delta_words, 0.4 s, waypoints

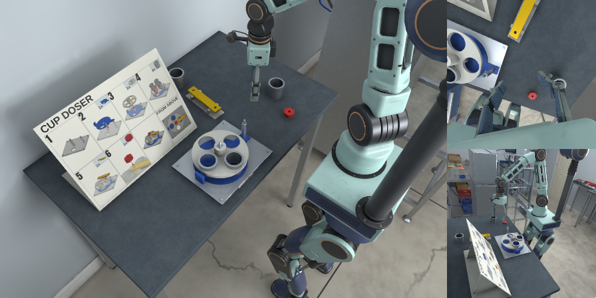R 96 807 845, -1 100 0, 4 0 100, 83. Base. Camera 959, 0 81 59, 100 0 0

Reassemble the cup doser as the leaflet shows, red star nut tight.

R right 88 down 36 away 104 cw 7 tipright 1 B500500500
